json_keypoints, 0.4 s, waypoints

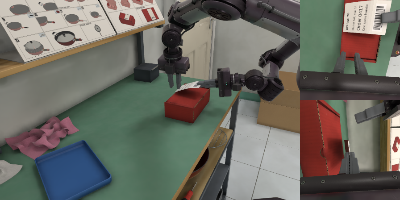R 474 -24 118, 97 17 -17, 17 0 99, 0. L 552 70 142, 2 -21 -98, -100 2 -3, 20. Base. Camera 231 885 512, 42 -79 -44, -89 -45 -5
{"right": {"points": [357.3, -44.8, 138.1, 472.1, -24.4, 108.1, 475.5, -24.5, 127.9]}, "left": {"points": [549.1, 95.3, 259.1, 531.6, 70.2, 141.3, 571.6, 69.2, 142.4]}, "base": [0.0, 0.0, 0.000]}

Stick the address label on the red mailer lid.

{"right": {"points": [351.8, -49.0, 114.3, 466.7, -28.6, 84.3, 470.1, -28.7, 104.0]}, "left": {"points": [555.1, -14.0, 227.7, 545.7, -14.8, 107.7, 565.7, -15.7, 107.8]}, "base": [0.1, 0.2, 0.000]}
